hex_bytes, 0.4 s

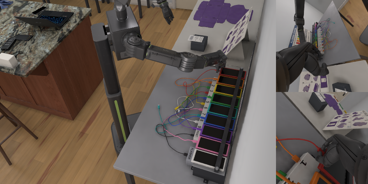R 408 1268 1384, 2 99 -11, 32 10 94, 1, tips 18 30 91, 16 49 91, 6 38 52, -8 37 47, -18 35 43. L 111 1054 1708, 35 94 2, -5 0 100, 15, tips 14 -20 91, 14 -59 92, 6 -37 62, -8 -34 56, -17 -33 50. Base. Camera 1370, -8 71 70, 99 11 0

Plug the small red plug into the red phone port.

7FC8248345947DA837FF08008008008008008008008008008008008008008008007FF804801800800800D008008008008008008008008008008008008008008008008007FF7FD
